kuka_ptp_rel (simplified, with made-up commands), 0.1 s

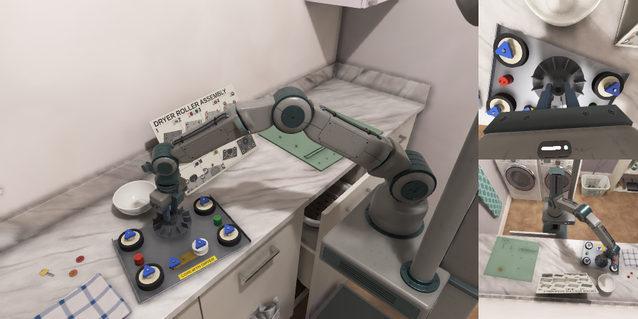R joints -39 53 10 65 -15 57 39, 555 464 90, 13 3 -99, 24 -97 1, 23. Torso joints 605. Base. Camera -138 803 821, 60 -55 -59, -70 -72 -4

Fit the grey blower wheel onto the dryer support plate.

PTP_REL {A1 -0.09, A2 0.67, A3 -0.15, A4 0.12, A5 -0.08, A6 -0.79, A7 0.13}
GRIP(0.0)
